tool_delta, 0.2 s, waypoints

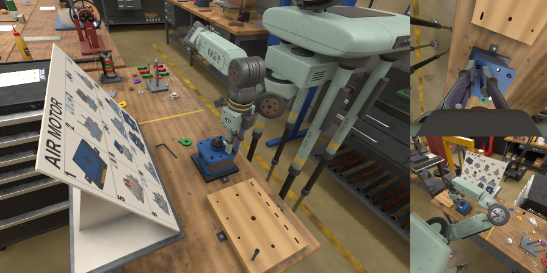R 114 443 490, 0 100 0, -72 0 -70, 14. Base. Camera 524, 4 64 77, 100 -7 0

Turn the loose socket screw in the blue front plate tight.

R503501501500500455510 B500500500
